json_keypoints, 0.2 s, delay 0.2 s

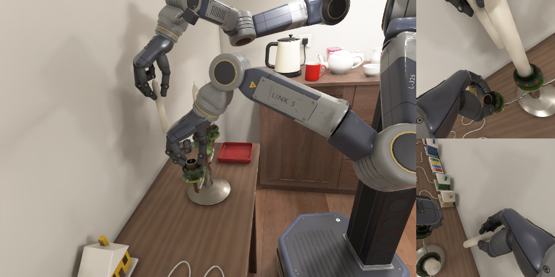R 630 122 1104, 0 0 -100, 89 46 0, 11, tips 15 32 125, 24 58 125, 6 58 126, -10 41 61, -21 40 55. L 551 240 969, -1 0 -100, -99 16 1, 27, tips 13 -25 125, 24 -68 125, 6 -66 125, -9 -40 58, -22 -40 52. Base. Camera 464 731 1288, 7 -88 -48, -99 -2 -11
{"right": {"points": [630.1, 121.7, 1223.7, 616.8, 114.5, 1103.6, 644.1, 128.8, 1103.7], "thumb": [15.3, 32.2, 124.5], "index": [24.1, 57.7, 125.4], "middle": [5.8, 58.2, 125.7], "ring": [-9.7, 41.3, 61.4], "little": [-21.2, 40.0, 55.4]}, "left": {"points": [551.8, 239.4, 1088.9, 527.9, 243.8, 969.1, 574.0, 236.1, 968.7], "thumb": [13.4, -25.2, 124.7], "index": [23.5, -67.8, 124.8], "middle": [5.6, -66.1, 125.0], "ring": [-9.1, -40.1, 57.9], "little": [-21.7, -39.7, 52.1]}, "base": [0.0, 0.0, 0.000]}

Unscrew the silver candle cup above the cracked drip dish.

{"right": {"points": [629.7, 122.5, 1223.9, 621.2, 117.7, 1103.9, 638.9, 127.0, 1104.0], "thumb": [14.9, 36.1, 123.6], "index": [23.1, 56.0, 125.0], "middle": [5.7, 55.7, 124.7], "ring": [-9.8, 41.4, 61.3], "little": [-20.9, 39.9, 55.3]}, "left": {"points": [551.5, 240.5, 1089.9, 536.3, 259.9, 969.9, 566.1, 221.4, 969.8], "thumb": [13.9, -24.2, 124.7], "index": [23.5, -68.0, 124.8], "middle": [5.6, -68.0, 125.1], "ring": [-9.6, -40.1, 60.4], "little": [-20.7, -39.2, 54.2]}, "base": [-0.1, 0.2, 0.000]}
